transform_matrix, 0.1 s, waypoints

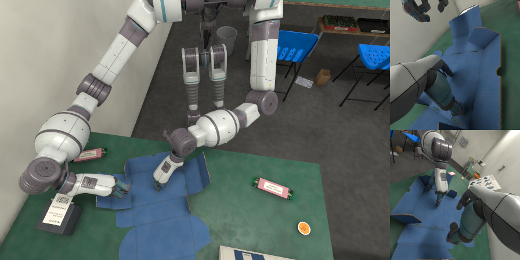R 676 -476 170, 6 9 -99, 23 97 11, 28, tips 25 25 133, 24 92 135, 9 54 93. L 608 -298 21, 1 0 -100, -68 74 0, 69, tips 20 4 153, 20 -118 155, 8 -54 85. Base. Camera 897 -195 930, -50 6 -86, 15 99 -2
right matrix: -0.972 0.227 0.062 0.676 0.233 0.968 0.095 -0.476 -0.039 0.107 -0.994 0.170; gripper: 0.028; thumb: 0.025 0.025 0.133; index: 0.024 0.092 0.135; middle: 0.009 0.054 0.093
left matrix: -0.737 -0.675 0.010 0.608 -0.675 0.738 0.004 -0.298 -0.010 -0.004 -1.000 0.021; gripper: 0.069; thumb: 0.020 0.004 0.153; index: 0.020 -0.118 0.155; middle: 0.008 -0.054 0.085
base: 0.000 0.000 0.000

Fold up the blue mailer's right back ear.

right matrix: -0.933 0.292 0.212 0.735 0.307 0.951 0.039 -0.506 -0.190 0.101 -0.976 0.156; thumb: 0.024 0.025 0.133; index: 0.025 0.091 0.136
left matrix: -0.738 -0.675 0.003 0.608 -0.675 0.738 0.010 -0.295 -0.008 0.005 -1.000 0.003; gripper: 0.054; thumb: 0.021 -0.003 0.154; index: 0.021 -0.113 0.156; middle: 0.008 -0.055 0.082
